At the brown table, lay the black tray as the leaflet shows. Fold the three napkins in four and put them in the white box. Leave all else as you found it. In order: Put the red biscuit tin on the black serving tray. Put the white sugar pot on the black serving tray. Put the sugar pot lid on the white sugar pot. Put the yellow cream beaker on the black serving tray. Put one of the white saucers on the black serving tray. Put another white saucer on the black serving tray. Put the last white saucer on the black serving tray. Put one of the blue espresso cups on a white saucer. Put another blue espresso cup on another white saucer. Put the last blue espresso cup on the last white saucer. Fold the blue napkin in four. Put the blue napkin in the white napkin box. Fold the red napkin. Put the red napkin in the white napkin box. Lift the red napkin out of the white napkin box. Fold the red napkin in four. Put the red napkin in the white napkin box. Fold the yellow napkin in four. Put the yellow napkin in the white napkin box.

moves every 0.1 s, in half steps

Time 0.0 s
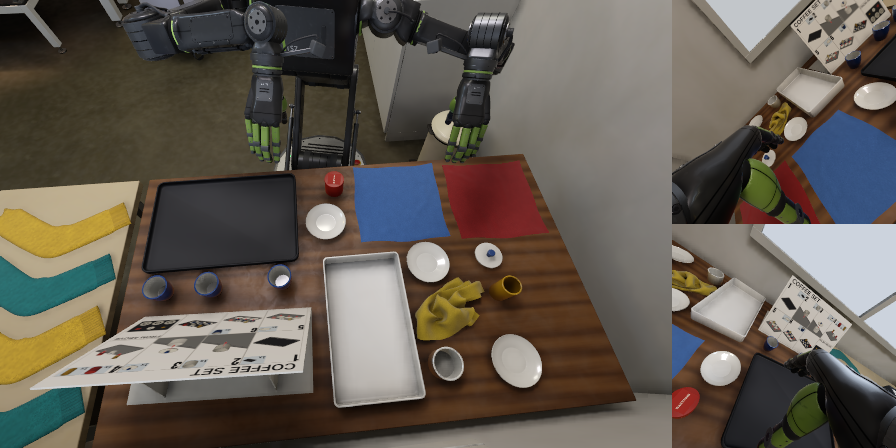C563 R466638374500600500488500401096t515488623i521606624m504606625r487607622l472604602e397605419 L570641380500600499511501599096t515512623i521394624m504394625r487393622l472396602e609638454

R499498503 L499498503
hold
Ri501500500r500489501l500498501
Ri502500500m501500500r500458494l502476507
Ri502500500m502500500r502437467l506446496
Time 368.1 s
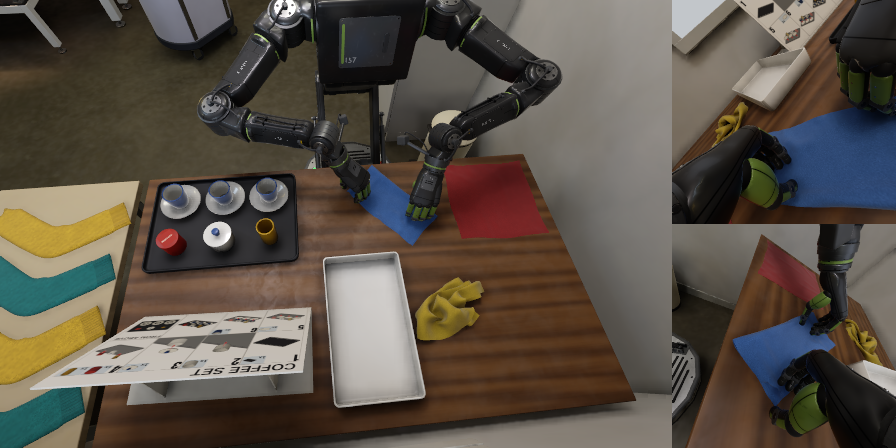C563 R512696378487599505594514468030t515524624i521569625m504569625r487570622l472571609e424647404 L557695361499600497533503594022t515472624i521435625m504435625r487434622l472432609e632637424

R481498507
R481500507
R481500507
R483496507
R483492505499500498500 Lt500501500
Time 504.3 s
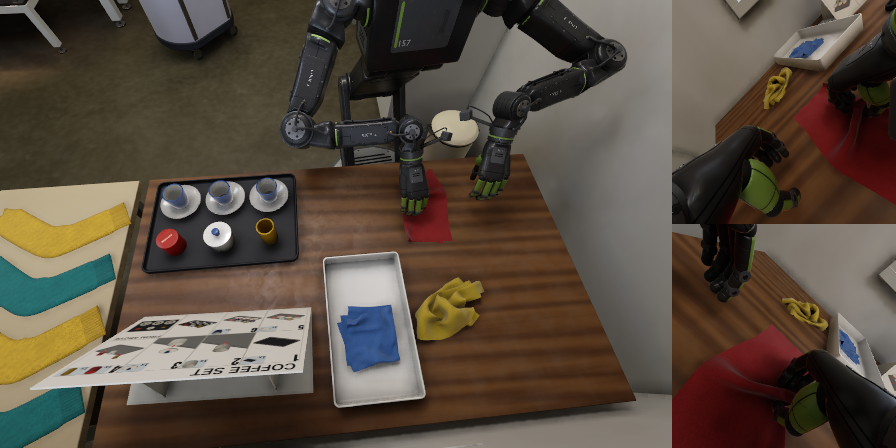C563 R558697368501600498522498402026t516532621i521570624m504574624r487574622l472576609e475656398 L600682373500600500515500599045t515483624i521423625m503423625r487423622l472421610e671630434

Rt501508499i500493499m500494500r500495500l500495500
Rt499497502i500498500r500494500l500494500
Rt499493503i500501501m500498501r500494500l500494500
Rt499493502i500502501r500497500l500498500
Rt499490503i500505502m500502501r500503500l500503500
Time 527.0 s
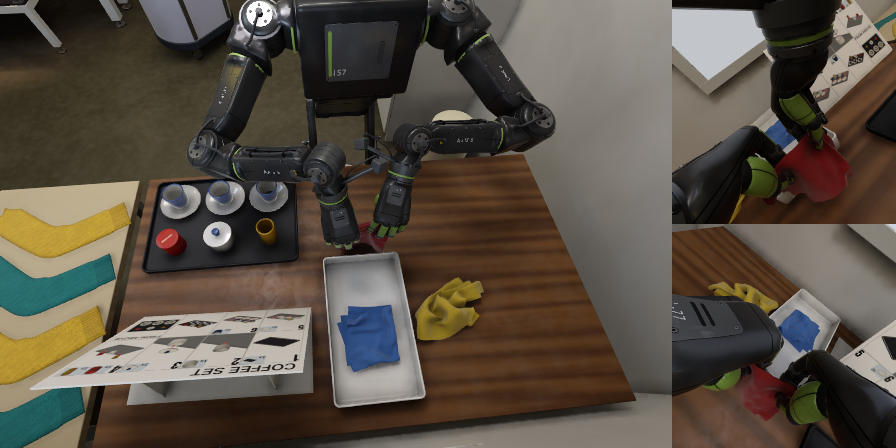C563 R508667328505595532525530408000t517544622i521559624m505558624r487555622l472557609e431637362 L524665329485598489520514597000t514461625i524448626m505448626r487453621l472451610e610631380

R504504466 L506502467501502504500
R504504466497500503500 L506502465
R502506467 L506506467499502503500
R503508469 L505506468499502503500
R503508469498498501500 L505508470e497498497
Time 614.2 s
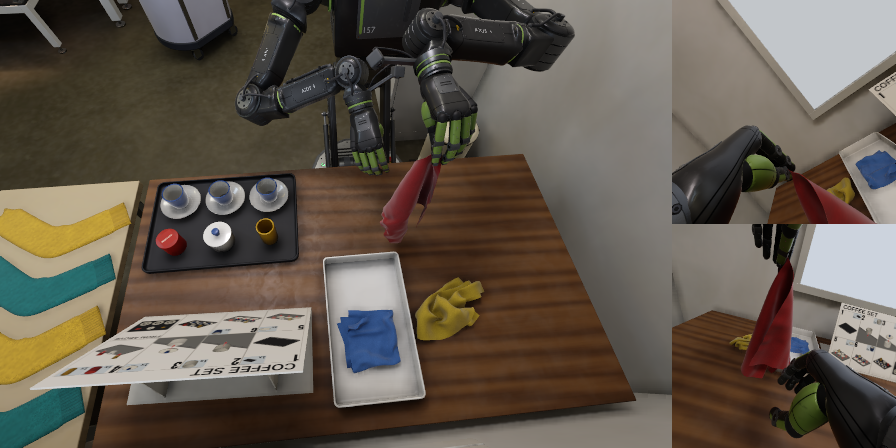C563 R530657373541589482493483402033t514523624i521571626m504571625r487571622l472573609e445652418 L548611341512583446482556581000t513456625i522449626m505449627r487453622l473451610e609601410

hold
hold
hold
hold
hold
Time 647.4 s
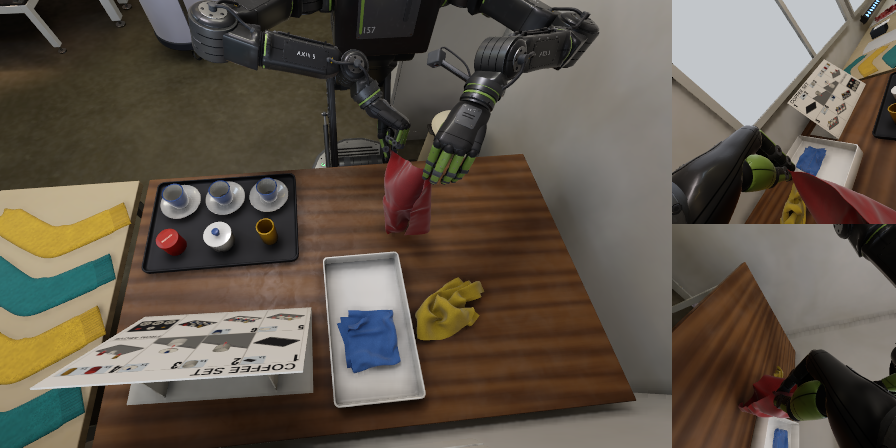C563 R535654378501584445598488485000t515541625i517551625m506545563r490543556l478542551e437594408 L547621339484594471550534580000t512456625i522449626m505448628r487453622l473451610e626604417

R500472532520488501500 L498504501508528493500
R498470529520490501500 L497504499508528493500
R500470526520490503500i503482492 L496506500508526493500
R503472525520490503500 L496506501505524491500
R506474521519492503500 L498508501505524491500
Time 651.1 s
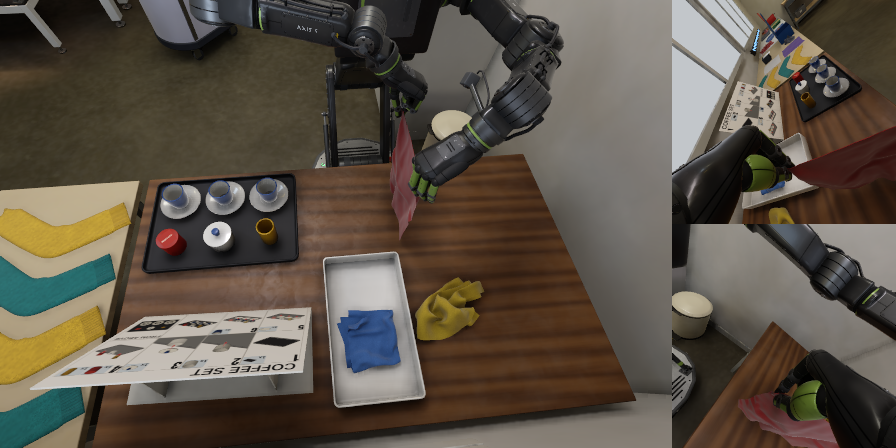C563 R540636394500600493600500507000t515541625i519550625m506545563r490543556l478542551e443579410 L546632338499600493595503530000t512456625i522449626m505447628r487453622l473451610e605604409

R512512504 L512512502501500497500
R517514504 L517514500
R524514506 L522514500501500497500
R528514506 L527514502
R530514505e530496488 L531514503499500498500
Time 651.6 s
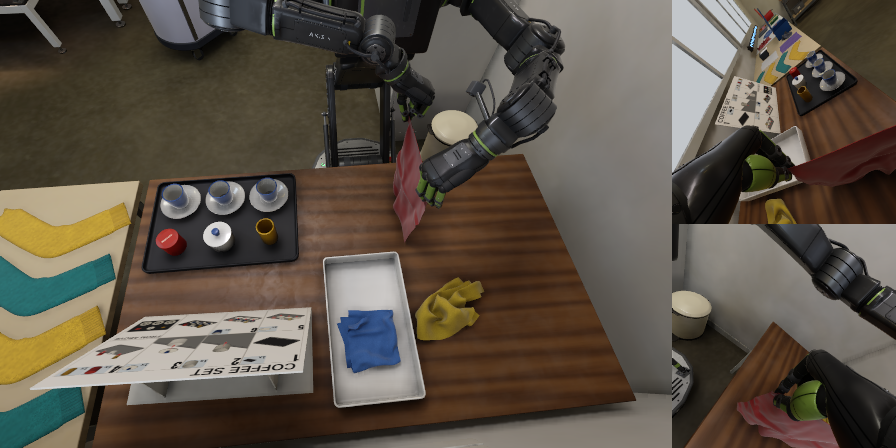C563 R545640395500600493600500507000t515541625i519550625m506545563r490543556l478542551e448580407 L550636338501600494595501530000t512456625i522449626m505447628r487453622l473451610e608606409

R535514506e536494488 L536512503
R537510507 L537510507
R540510508 L540508508e528504511
R539510506 L539508506e525502509
R539510506 L539510506
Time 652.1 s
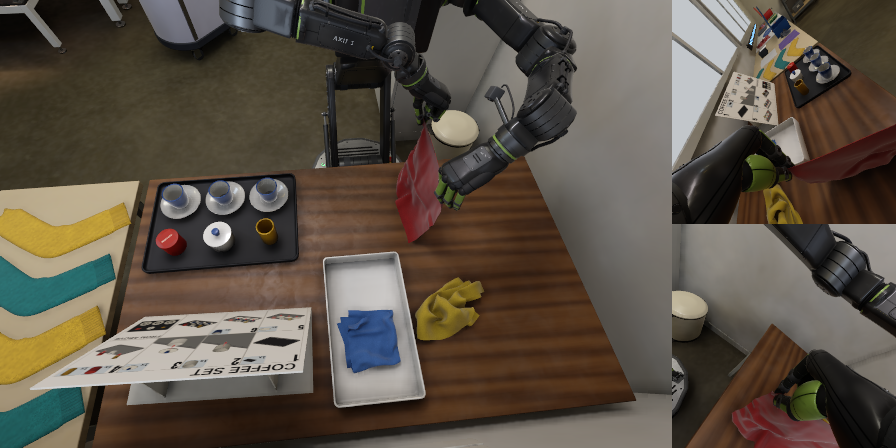C563 R556644396500600493600500507000t515541625i519550625m506545563r490543556l478542551e458578404 L562639339502600493595500530000t512456625i522449626m505447628r487453622l473451610e615608412

R539510506 L539512506
R540510508 L539508506
R540510508 L539508506
R537510507 L539508506
R537510507e539502495 L537510507
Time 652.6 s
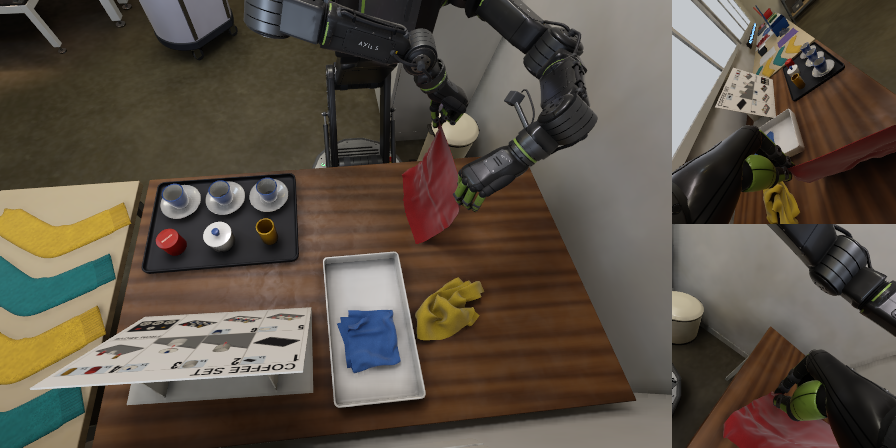C563 R567647397500600493600500507000t515541625i519550625m506545563r490543556l478542551e470579401 L573643340502600493595500530000t512456625i522449626m505447628r487453622l473451610e622610415

R537510507e542502496 L537512507
R535512506e539506495 L537514507
R535516506e539510495 L535516506
R533520506e537512496 L532520505
R530524505e535514497 L530522505
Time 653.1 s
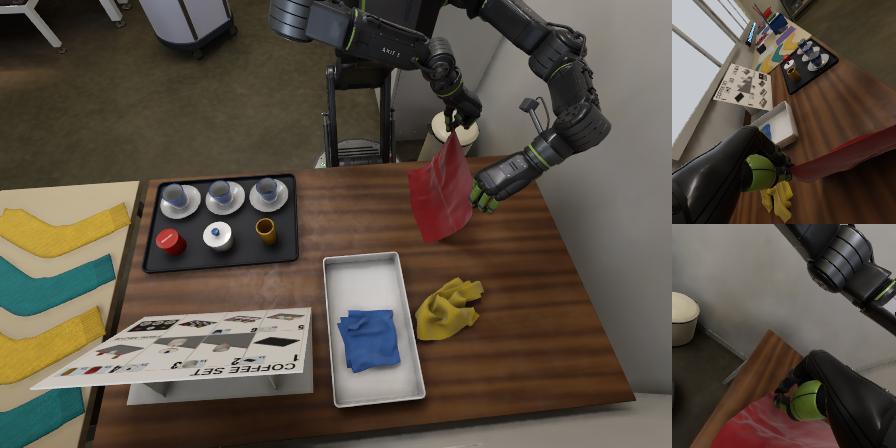C563 R578652398500600493600501507000t515541625i519550625m506545563r490543556l478542551e481581400 L583648341502600493595500531000t512456625i522449626m505447628r487453622l473451610e628613418

R528524506 L530524505
R528526506 L528526506
R527528504 L528528506
R527528504 L527528504
R528526506 L526528505
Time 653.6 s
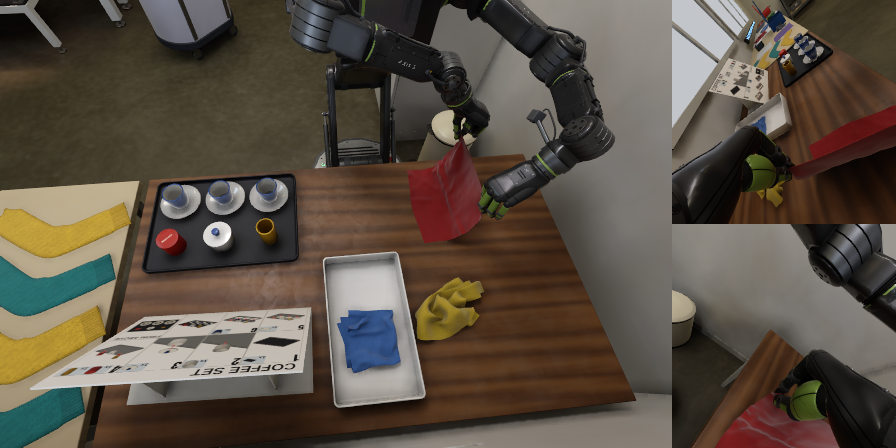C563 R586660399500600493600501507000t515541625i519550625m506545563r490543556l478542551e490585400 L592656342502600493595500531000t512456625i522449626m505447628r487453622l473451610e631618421

R528528506e528542493 L526528505
R528528506e522554491 L528528506
R526528505e521554494 L527528504
R523524504e520550496 L525524503
R521522505e521548498 L521522505
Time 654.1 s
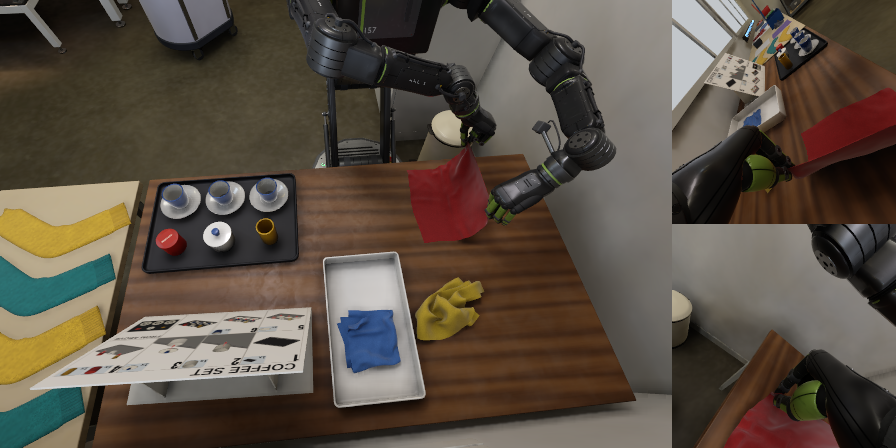C563 R594669399500600493600500507000t515541625i519550625m506545563r490543556l478542551e497598398 L600665342502600493595500531000t512456625i522449626m505447628r487453622l473451610e634621423

R519516505e515538500 L517516506
R513514506e513530501 L513512506
R508508503e509526501 L508508503
R503504501e506524500 L503504503
R501500502 L499502503
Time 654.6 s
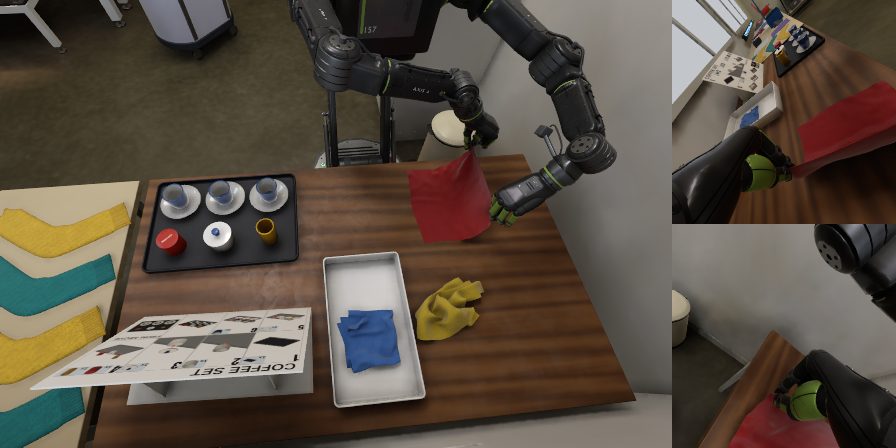C563 R597672400500600493600500507000t515541625i519550625m506545563r490543556l478542551e500606399 L603668343502600493595500531000t512456625i522449626m505447628r487453622l473451610e635623424

hold
hold
R497498503 L499496503
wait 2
R496498501 L496496501
R494498502 L494494502
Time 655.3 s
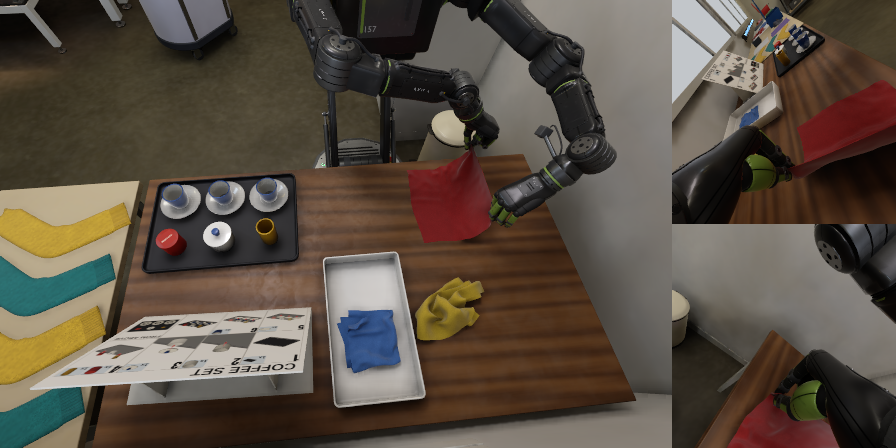C563 R597672400500600493600500507000t515541625i519550625m506545563r490543556l478542551e500606398 L603668343502600493595500531000t512456625i522449626m505447628r487453622l473451610e635623424

hold
hold
L498498501
hold
L496498501
R494500502502500499500e497514499 L494500502502500499500
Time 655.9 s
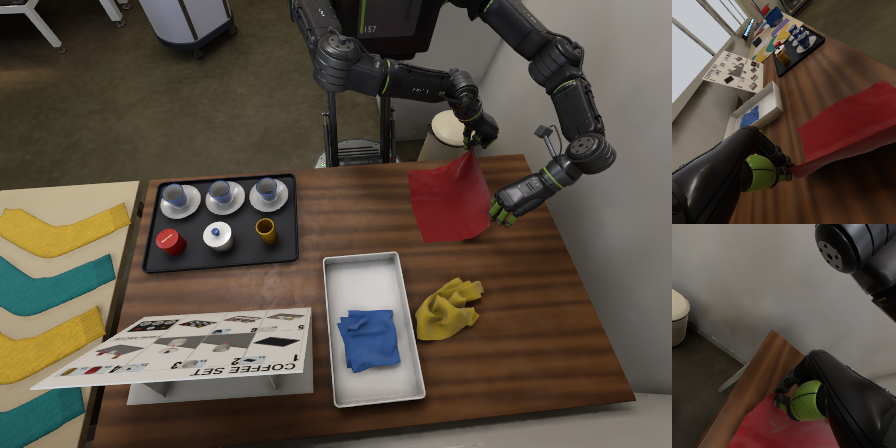C563 R597672400500600493600500507000t515541625i519550625m506545563r490543556l478542551e499606398 L603668343502600493595500531000t512456625i522449626m505447628r487453622l473451610e634622424

R490502502501500497500e490522495 L490502502502502499500
R486504501501500497500e483526496 L487504501501502497500e489496489
R483504500500500496500 L483506500503502497500
R480510499502500495500 L480508499502504495500
R477510501502500495500 L476510499502504495500
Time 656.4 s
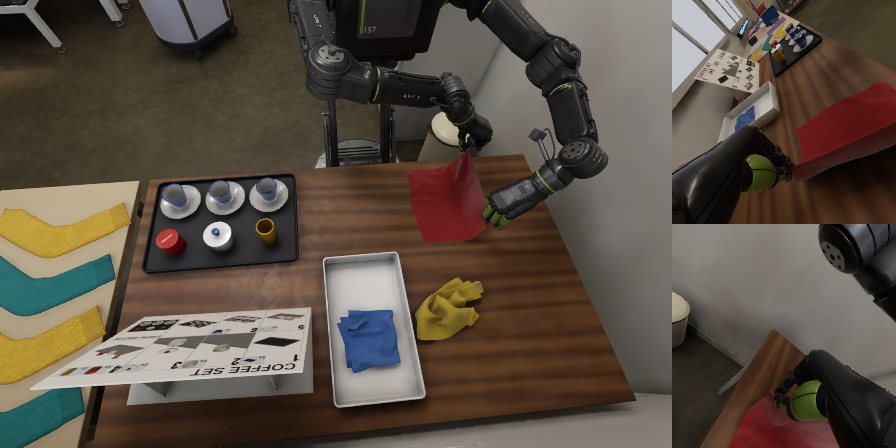C563 R594674399503600494600497507000t515541625i519550625m506545563r490543556l478542551e494611397 L599670342504600495596497528000t512456625i522449626m505447628r487453622l473451610e632622422

R474508500502500493500 L471508498502502495500
R470508501501500491500 L468508500502500493500
R468506500501500491500 L465506499503500490500
R467506498501500491500 L465504499503500490500
R469506497501500491500 L465506499501500491500
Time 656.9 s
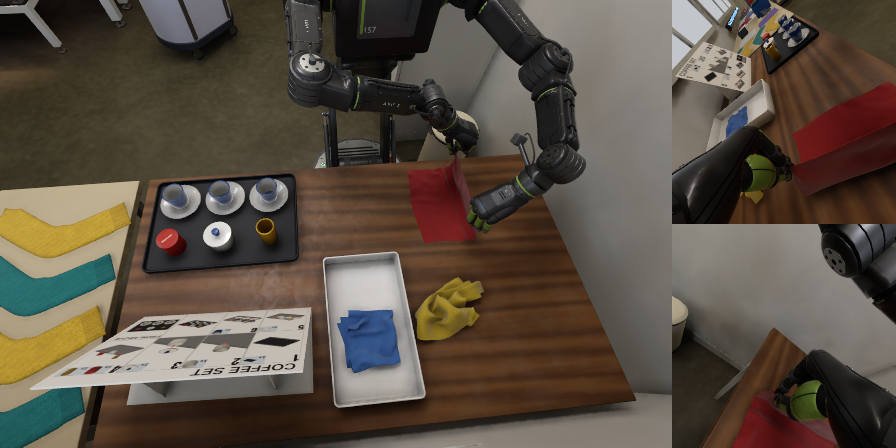C563 R586676399511599495599489507000t515540625i519550625m506545563r490543556l478542551e484614396 L591673341511599498596490527000t512455625i522449626m505447628r487453622l473451610e626622419

R470506499502500493500 L467508498501500491500
R470506499501500491500 L465506499502500493500
R470510499501500491500 L467508498503500492500
R470512499501500491500 L468512500503500490500
R472514500501500491500 L470514499501500491500
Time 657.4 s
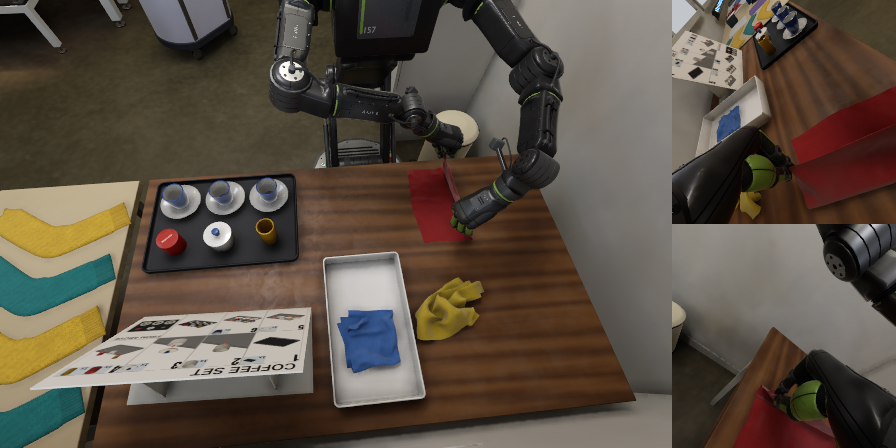C563 R579679398519598496598481506000t515540625i519550625m506545563r490543556l478542551e473619396 L583676341519598500594481527000t512455625i522449626m505447628r487453622l473451610e619622415

R472516500501500491500 L470516499501500491500
R474516500499500492500e470512505 L472520500503500490500
R474518500499500492500 L472520500503500492500
R474518500501500491500 L474518500502500493500
R477518501501500491500 L474518500501500491500
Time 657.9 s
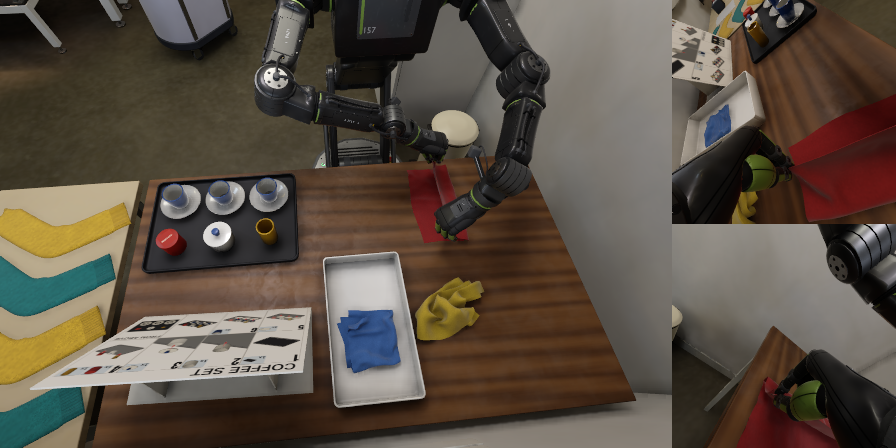C563 R572684397527596496596473506000t515540625i519550625m506545563r490543556l478542551e464623398 L576682340527596503593474527000t512455625i522449626m505447628r487453622l473451610e611624412

R478518500501500491500 L475518501501500491500
R481518501501500491500 L477518501502500493500
R484518502502500493500 L483518500502500493500
R486516501500500494500 L486516501502502493500
R487514501500500494500 L487514501502500493500
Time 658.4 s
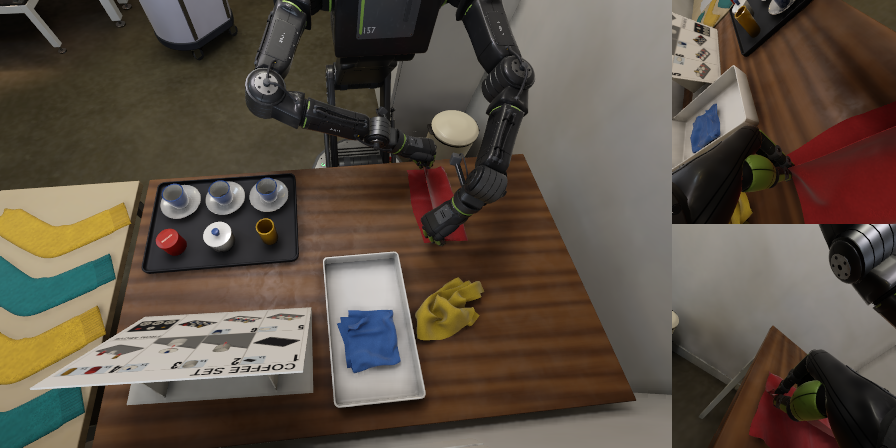C563 R567690397534594497594466506000t515540625i519550625m506545563r490543556l478542551e458628401 L570687339534594504591466526000t512455625i522449626m505447628r487453622l473451610e602625410

R490512502500500494500 L490512502502500493500
R493508503500500496500 L493510503
R497506503501500497500 L494506502
R499502503e500500500 L499502503499500498500
L499498503
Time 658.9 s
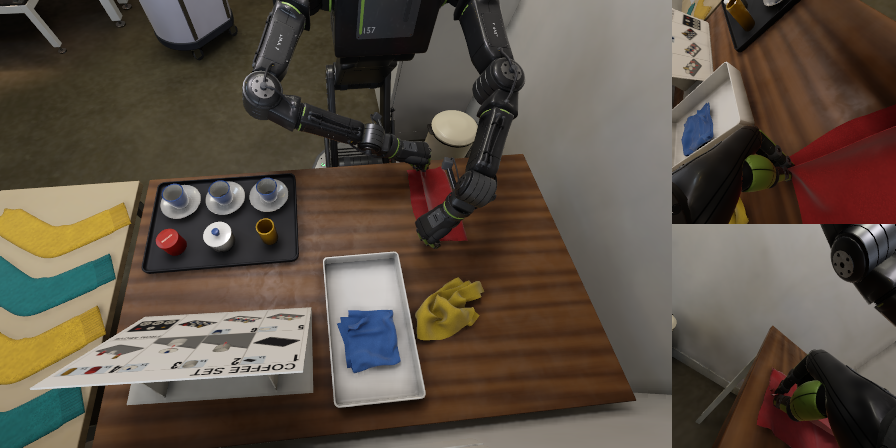C563 R565692397538593498593463506000t515540625i519550625m506545563r490543556l478542551e455630402 L569690339537593505589463525000t512455625i522449626m505447628r487453622l473451610e598626409

L499496503500500500500
hold
hold
hold
R501498504 L501498504
R504498505
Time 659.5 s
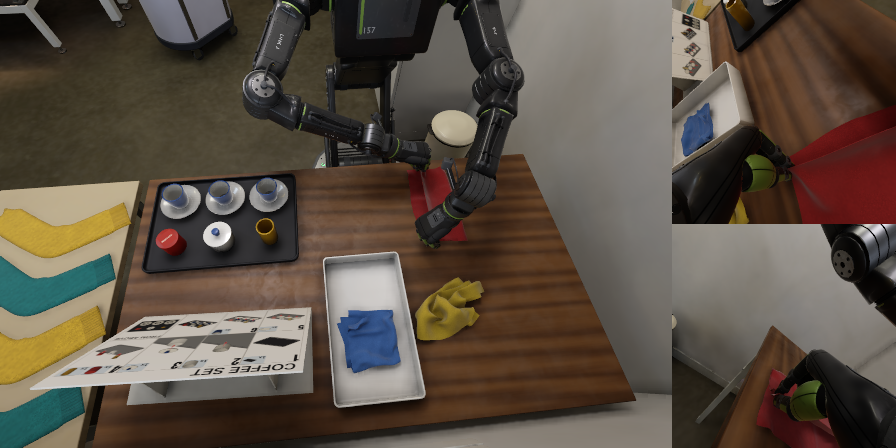C563 R565692396538593498593463506000t515540625i519550625m506545563r490543556l478542551e456630402 L568690339537593505589463525000t512455625i522449626m505447628r487453622l473451610e597625409

hold
L501498504
hold
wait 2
R500500504 L499500503
R500502504 L497502503
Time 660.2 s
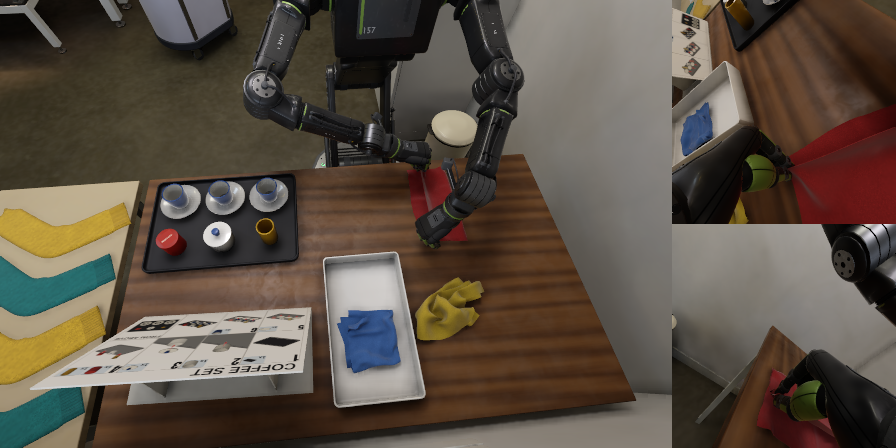C563 R566692397538593498593463506000t515540625i519550625m506545563r490543556l478542551e456630402 L569691339537593505589463525000t512455625i522449626m505447628r487453622l473451610e597626409

R497504503 L497502503
R497504503 L497504503
R495504504 L494504502t505477491
R494504502t501515495i501487495m500500503r500499502l500499501 L494502502t504484494i498510496m500507496r500497500l499498500
R494502502t500504498i499498499m500499506r500499504l501499503 L494500502t503495497i498503498m500503496r500495500l499495500
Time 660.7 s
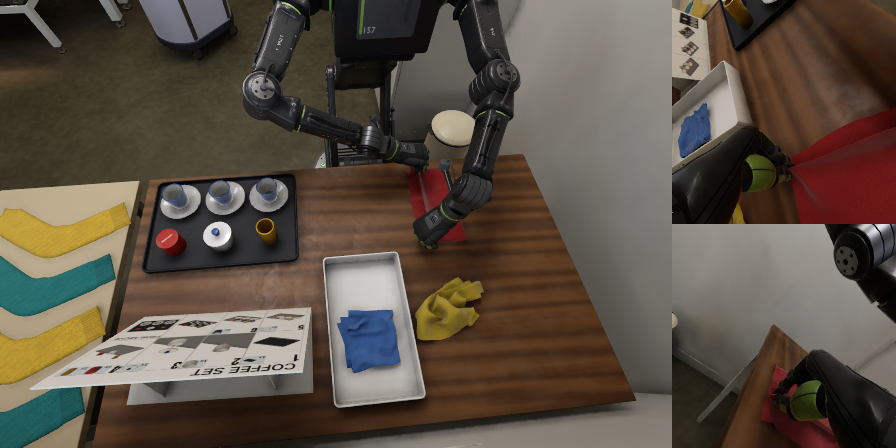C563 R564694397538593498593463506000t516539625i520549625m506545564r490542557l478541552e455631402 L567692339537593505589463525000t512456625i522449626m504447628r487452622l472450609e595626409

R494498502t499496499i497508500m500499510r500498508l501498507 L494500502t503509499i499493499m499493498r500491500l500489500
R495496504499500503500t499499499i497507500m500499508r500499505l500499504 L493498505499500503500t503505500i499497500m500500498r500495500l500495500
R494496502t501492499i496512499m500500505 L493496505t504513500i499489500m500492499r500490500l500493500
R496496501t500494500i497508500r500500502l500500502 L495494504t501508500i500493500m500495499r500493500l500494500
R494496502501500502500t500493500i498508500m500500501 L494494502501500502500t500509500i500491500m500492500r500491500l501493500
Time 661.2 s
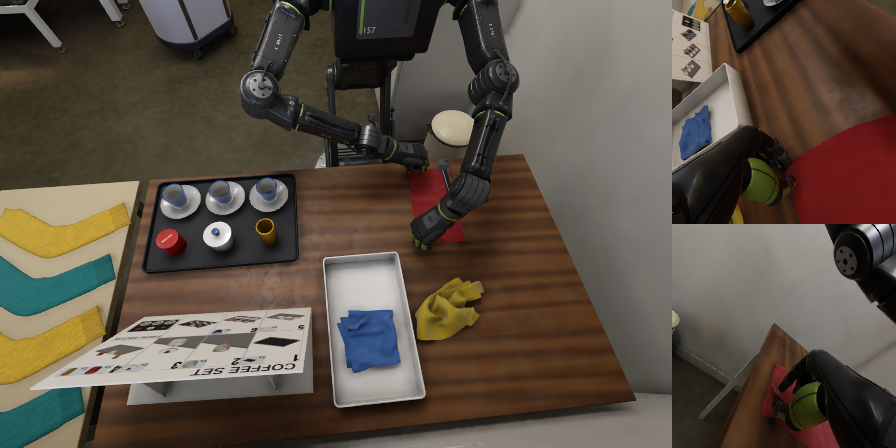C563 R563694396536593497593464506006t515532624i515562625m506544574r490541564l478539558e454630403 L565692339536593505590464525014t515468624i521439625m504439625r487439622l472438609e595626409

R495496504t500493500i499506500r500500502 L494496502499500503500l500493500
R494494502499500503500i500505500l501500501 L493496503499500503500t500505500i500495500m500494500r500494500l500493500
R494494502t500495500i500504500r500499501 L495494504499500503500t500505500i500496500m500495500r500495500l500494500
R493492503500500504500 L493492503500500504500m500496500r500496500l500496500
R493490503500500506500 L493490503498500505500i500498500
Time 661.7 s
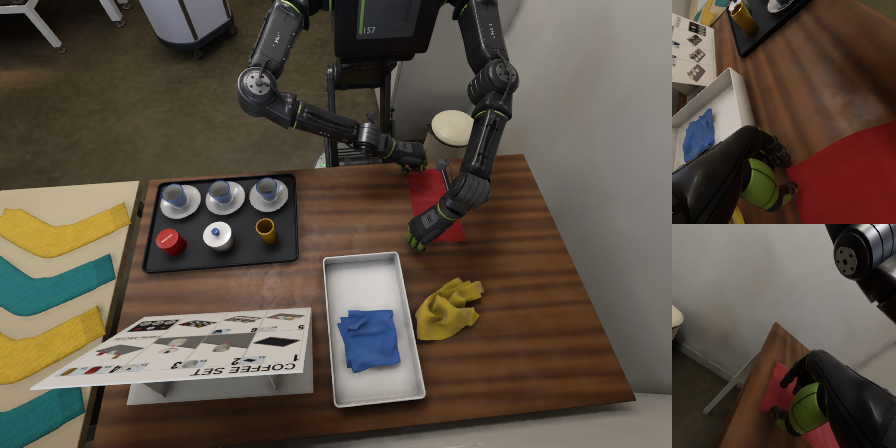C563 R561693396533594497594467506016t515525624i515568625m506544574r490540566l479539559e453628402 L563691338533594504591467526028t515475624i521432626m504431625r487431622l472429610e595626409

R490488502498500507500 L489486504498500505500e506492498
R488484503498500507500 L491484504498500507500
R490478502499500509500 L490478502497500510500
R492476501499500509500 L493474505497500510500
R496472500498500507500 L497470508497500510500
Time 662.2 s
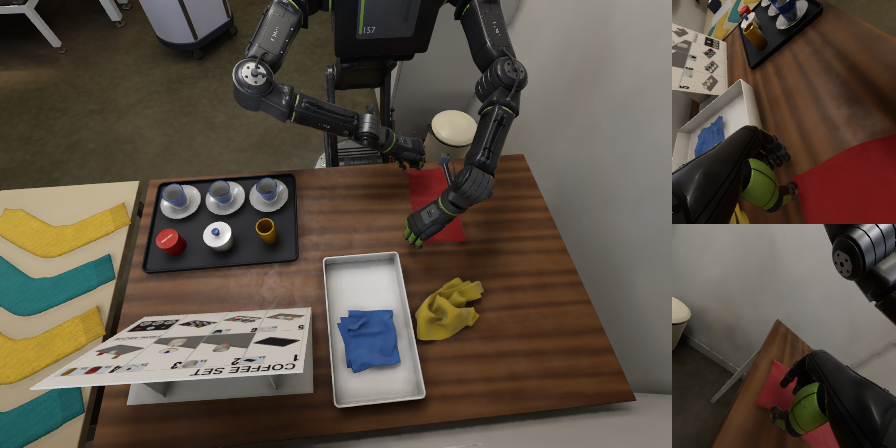C563 R558688396526596496596474507016t515525624i515568625m506544574r490540566l479539559e452622401 L560686339526597502593474526029t515475624i521431625m504431625r487431622l472429610e599625409

R496468500500500506500 L497468510495500510500
R496468500500500506500 L497468508497500510500
R498472501500500506500 L498472507499500509500
R499480503500500504500 L498480507498500507500
R499488503499500503500 L500488504
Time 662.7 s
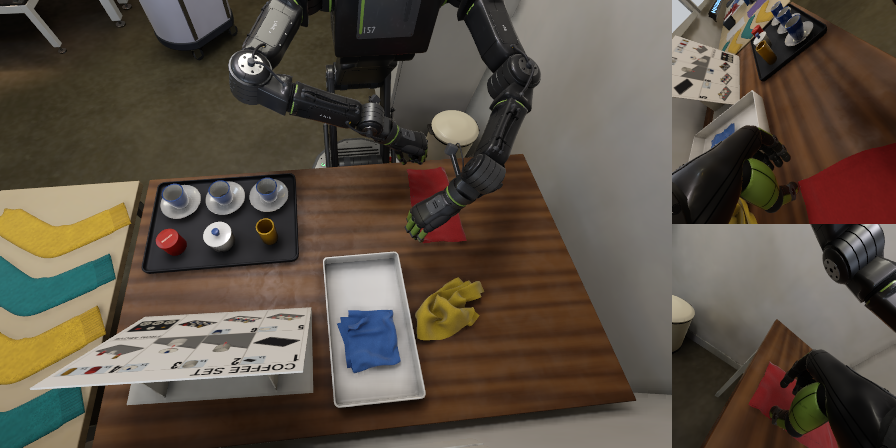C563 R557682395522598496597479506016t515525624i515568625m506544574r490540566l479539559e452616400 L559680340518598500595482527029t515475624i521431625m504431625r487431622l472429610e607624411

hold
R501496502
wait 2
Ri500501501
Rt500496501i500506502m500500504r500500501
Rt500485502i500515502m499502519r500498512l501498505
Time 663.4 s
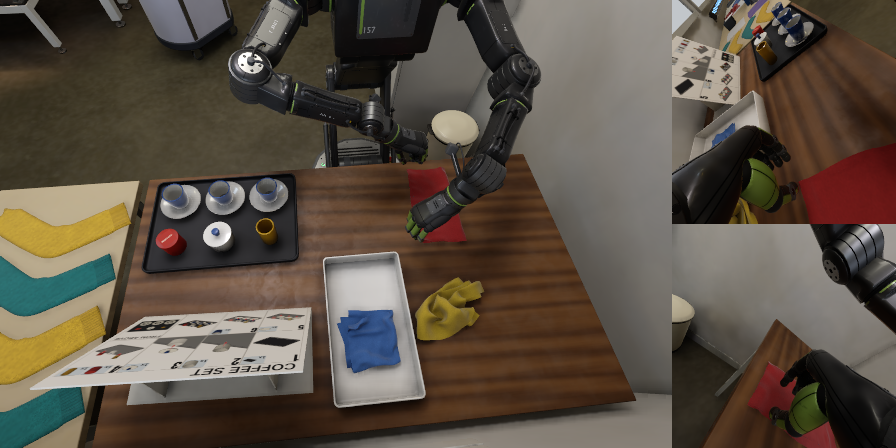C563 R557681395521598496598479506021t515522625i515573627m506543577r490540567l479539559e452616400 L560679340518598500595482527029t515475624i521431625m504431625r487431622l472429610e607624411

Rt500473501i501524501m498523542r498512541l500500526
Rt500470498i503528497m496555544r497546553l497523546
Rt500478497i505520497m498552528r497562539l491557539
Ri505510497m500536507r500548513l492562514
Rm501517499r500525500l496539496
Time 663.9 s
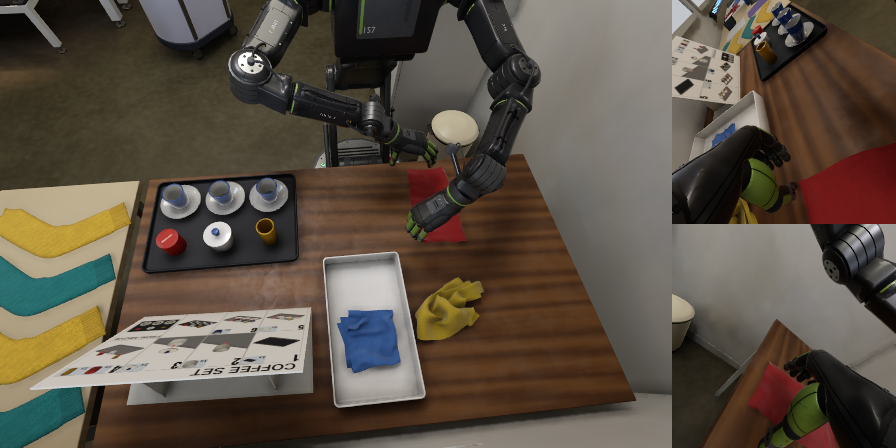C563 R557681395521598496598479507096t515489623i520602625m503598626r487596623l472588609e452616400 L560679340518598500595482527029t515475624i521431625m504431625r487431622l472429610e607624411

Rm501508499r500511498l500515494
Rl501505497
Rm500501500
hold
hold
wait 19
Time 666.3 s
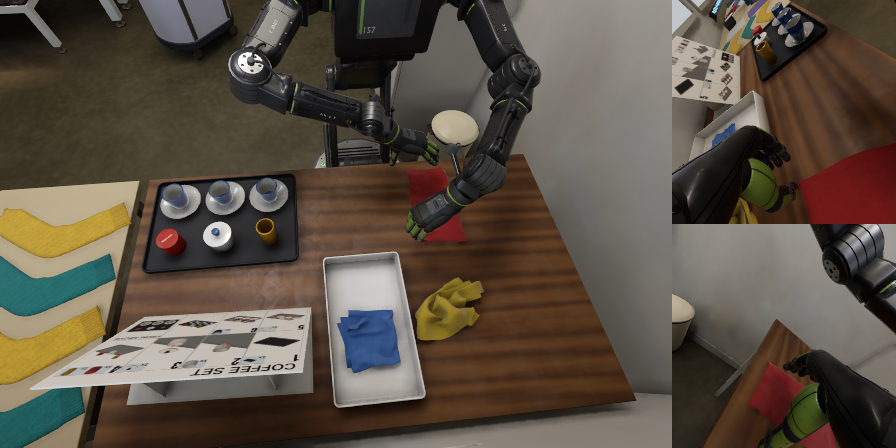C563 R557681395521598496598479506096t515488623i521601626m504606625r487607621l473601604e452616400 L560679340518598500595482527029t515475624i521431625m504431625r487431622l472429610e607624411

R496498501501502502500t500501500i500504499m500499500 L502496506500496500500t500501500i500499500m500499500r500499500l500499500
R493498498501504502500i500503499m500498500r500499500l499502499 L507496508499494503500t500502500i500498500m500498500r500498500l500498500
R490498495501510502500 L513498512500490504500
R485496495501514502500t500503501i500499500m500497500r500497500l499501500 L519500516500484504500t500503500i500497500m500497500r500497500l500497500
R478496494501516504500 L525498520498478507500t500503500
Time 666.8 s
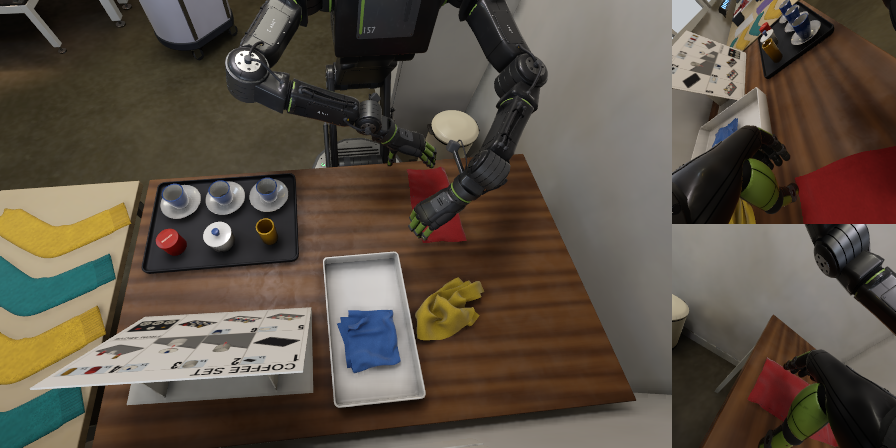C563 R554681394520598496598480500096t515489623i521601626m504604625r487605622l472601604e450615401 L562679342516599501593485534034t515477624i521429625m504429625r487428622l472426610e613625413

R472496489502520506500t500504501i500499500m500496500r500496500l500499501 L528498523499476509500t500504500i500496500m500496500r500496500l500496500e557504525
R470496488502524506500t500509502i500502500m500499501 L531500524499474509500
R470498488504524505500t500504500i500503499m500496500r500496500l500498501 L532498526499472509500t500504500i500496500m500496500r500496500l500496500
R470498488503524503500i500502499r500497500l500498501 L533498528497472510500
R469496486502524506500t500501499i500498499m500496499r500496500l500498501 L534498525497472508500t500504500i500496500m500496500r500496500l500496500
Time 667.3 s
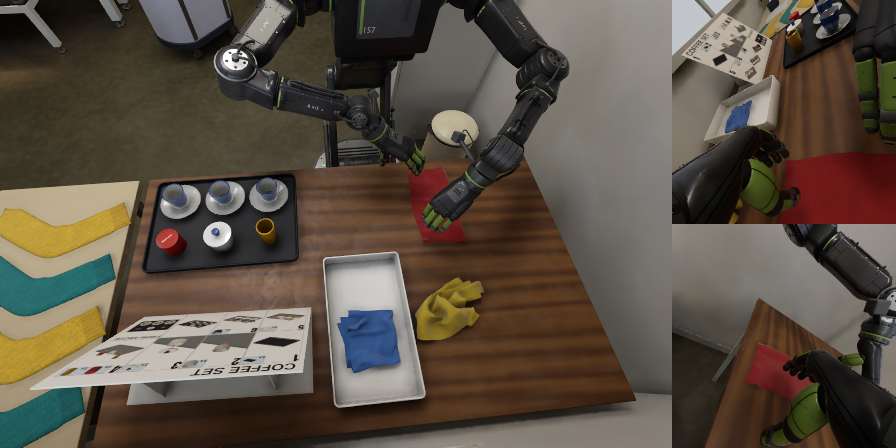C563 R546681390514599495596485478087t515497624i521600626m504599625r487599621l472598606e443617404 L570679348507600502582493557044t515482624i521423626m504423625r487423622l472421610e630627422

R471496486504524505500i500497499m500497500r500497500 L532502526498472507500
R473498485503524503500t500503500i500497499m500496500r500496500l500498501 L530502527498470507500t500504500i500496500m500497500r500496500l500496500
R479498485503526503500t500504500i500499500m500498500 L526504526498470505500i500498500m500498500
R484496482503526503500t501513501i500495501m500496500r500496500l500497501e496500501 L521504526497472503500t501504500i500497500m500497500r501497500l500497500
R490498480501526504500t500506501m500498501 L518506525497472503500
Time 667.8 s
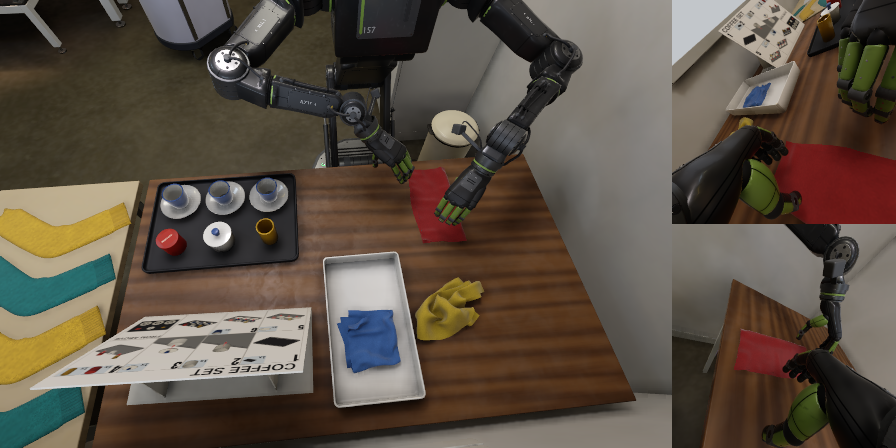C563 R539680385510599496589489455076t515503624i521595625m504594625r487594621l473595607e439618406 L578681355501600500563499577054t515487624i521419626m504419625r487418622l472416610e641628432

R496500478501528504500t500512500i500491500m500496500r500497500l500498501 L517508526498470501500t500503500i500497500m500497500r500497500l501497500e521498522
R500500478501528504500t500499500i500501500m500499500 L514510525500470500500
R500500478501528504500t500508499i500498500m500497499r500497500l500497501 L511510523500472500500t500503500i500497500m500497500r500497500l500498500
R501500476501528504500t500494500m500497500 L512512525502470499500
R501500476503528503500t500496499m500496500r500497500l500497501 L512510525500470500500t500504500i500497500m500497500r500497500l500498499
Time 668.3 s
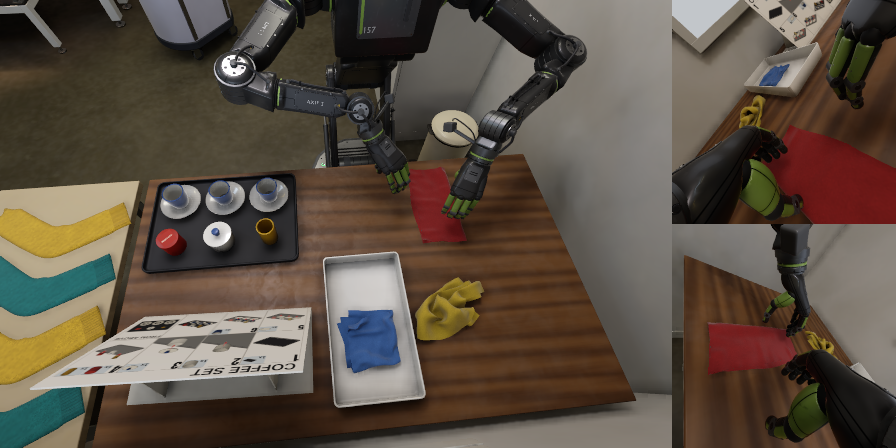C563 R539681378505600496574494433063t515512625i521589626m504589625r487589621l473591609e443621405 L582684362500600500539500592062t515491624i521415626m504415625r488414622l472412610e646629437

R500500478503528503500t500497500i500502500m500500501 L511510523500470500500
R500498478501528504500i500497500m500497501r500497500l500498501 L511510523500472500500t500503500i500497500m500497500r500497500l500497499
R502500478501528502500i500497499m500497500l500498500 L511510522499474498500
R501500476503528501500t500502500m500496500r500497500l500497500 L507512519499476498500
R499500477503528501500t500499500i500501500m500500499 L504512516500480500500t500501500
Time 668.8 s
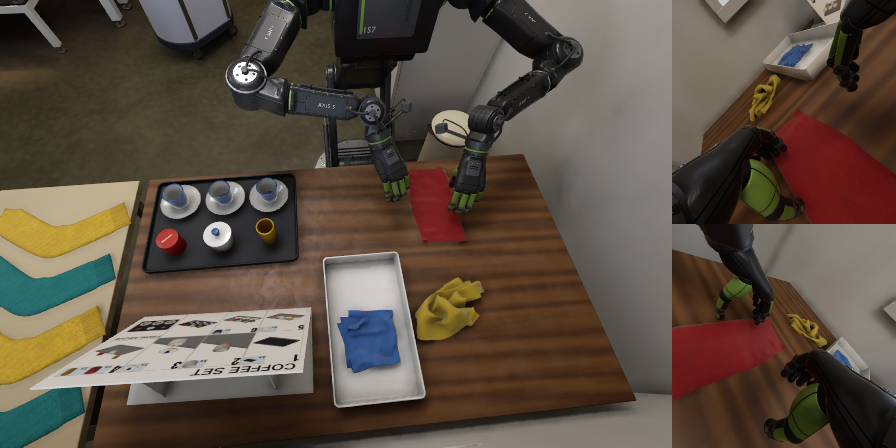C563 R539681371502600498553497415062t515509625i521586625m504585626r488586621l473587609e449624402 L585688367500600499514501599069t515495624i521411626m504411625r488411622l472409609e648633441

R501500480503526503500t500507500i500497501m500498500r500498500l500499500 L501512513500484500500
R500500483503522501500t500502500i500496500m500498500r500498500l500499500 L499512509500490500500
R499498487501518502500t500508500i500495500m500497500 L498514507500494500500
R499498492501512502500t500499500i500499500e513496495 L498514505500494500500
R500498496500506500500e509496496 L498512505
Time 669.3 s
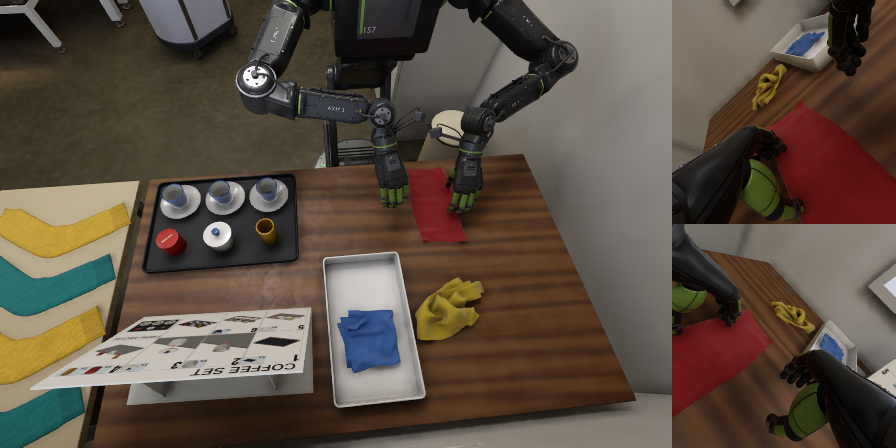C563 R539682367500600500535500406053t515514625i521582626m504582625r488583621l472585609e455624401 L586692369499600500503500600069t515496624i521411626m504411625r488411622l472409609e647635442

R499498498e504498499 L497512503499498498500
R498498501500502500500e502500499 L497512503
Re502500499 L497510503500498500500
L498508501
L498506501
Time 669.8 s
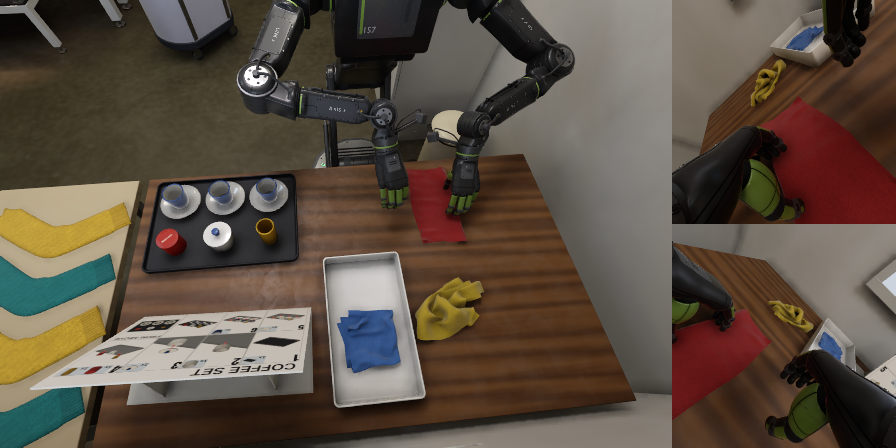C563 R539682366500600500534500406056t515512625i521582626m504582625r488583621l472585609e455624400 L585695369500600500501500600069t515496624i521411626m504411625r488411622l472409609e646637442

L498506501
L499506503m500499500
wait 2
Lm501498501
hold
R498498501
R497498499 Li499499500
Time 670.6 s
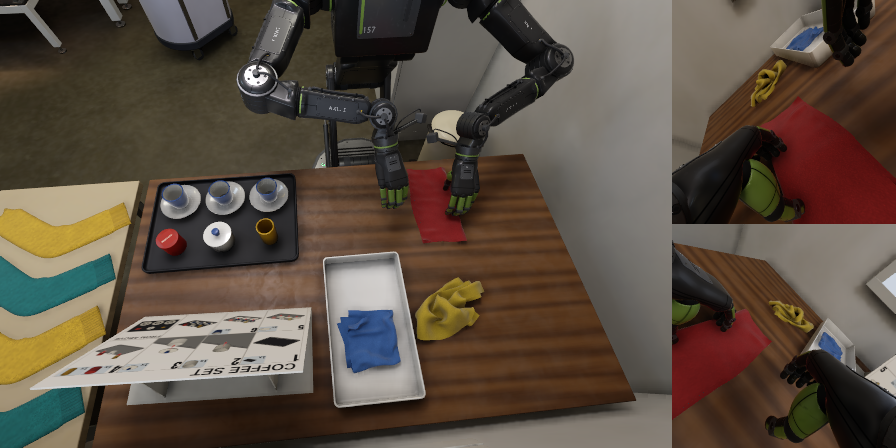C563 R539682366500600500534500406056t515512625i521582626m504582625r488583621l472585609e455624400 L585696369500600499501501600070t515496624i521411626m504411625r488411622l472409609e646638442

hold
Lm500498501
Lm500497501
Li501500500
Lt501499501
L499508503
L500508504500500500500t500488500i500511500m500511500r500511500l500512500
L500508504t500490500m500512500
Li500511500m500512500r500511500l500511500
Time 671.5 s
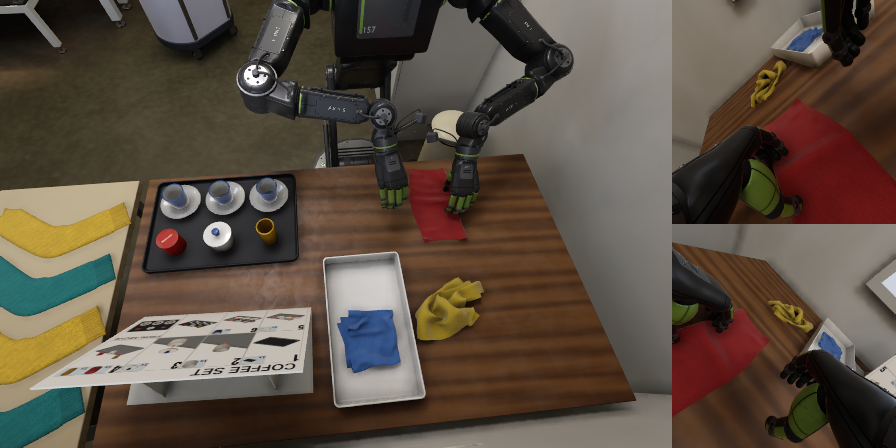C563 R539682366500600500534500406056t515512625i521582626m504582625r488583621l472585609e455624401 L585696369500600498502502600058t514492625i521419626m504419625r488419622l472420609e646638442

Lt501490500i500506500m500507500
Lt501490500i500505500m500505500r500505500l500504500
Lt501490500i500506500m500505500r500505500
Lt502496499i500504499m500502499r500507500l500505500
Lt502483497i500511498m500506499r500507500l500506500
